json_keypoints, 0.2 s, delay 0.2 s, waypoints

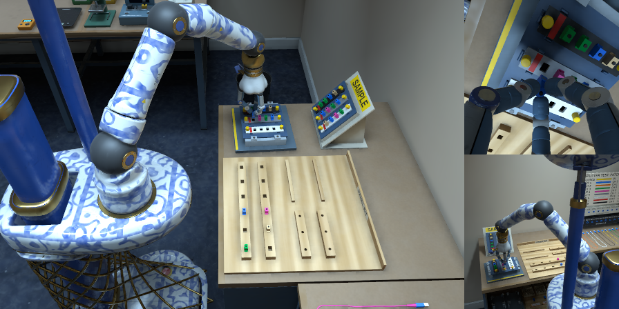R 426 374 102, 4 -1 -100, 100 5 4, 9, tips 0 -11 146, 11 6 147, -13 6 147. Base. Camera 349 -694 962, 0 70 -71, 100 -1 -1
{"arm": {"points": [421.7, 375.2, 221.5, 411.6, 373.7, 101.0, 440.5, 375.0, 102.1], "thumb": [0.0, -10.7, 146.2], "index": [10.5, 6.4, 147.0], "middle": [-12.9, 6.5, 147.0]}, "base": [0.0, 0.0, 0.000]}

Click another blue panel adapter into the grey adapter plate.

{"arm": {"points": [422.8, 382.3, 205.7, 417.7, 381.8, 85.4, 437.6, 382.8, 86.2], "thumb": [0.0, -6.3, 144.1], "index": [1.9, 3.6, 143.0], "middle": [-3.2, 2.0, 142.9]}, "base": [-0.2, 0.3, 0.000]}
